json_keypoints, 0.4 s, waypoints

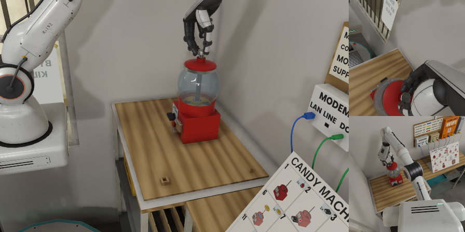R 668 90 359, 12 -30 -95, -35 88 -32, 23, tips 22 44 176, 34 87 177, 9 90 177, -14 58 83, -30 58 75. Base. Camera 247 -882 701, 28 81 -51, 95 -30 5
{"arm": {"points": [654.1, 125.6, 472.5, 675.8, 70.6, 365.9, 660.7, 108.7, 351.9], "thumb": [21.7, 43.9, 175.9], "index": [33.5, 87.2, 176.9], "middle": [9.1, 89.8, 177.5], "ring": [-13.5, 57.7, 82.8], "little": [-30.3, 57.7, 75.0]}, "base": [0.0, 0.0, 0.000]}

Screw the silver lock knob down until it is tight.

{"arm": {"points": [674.4, 130.2, 472.3, 666.2, 78.2, 363.6, 670.4, 104.5, 354.3], "thumb": [23.7, 71.2, 166.6], "index": [32.1, 78.4, 174.2], "middle": [8.5, 75.5, 172.0], "ring": [-14.7, 59.9, 80.2], "little": [-30.3, 58.6, 72.8]}, "base": [-0.1, -0.1, 0.000]}
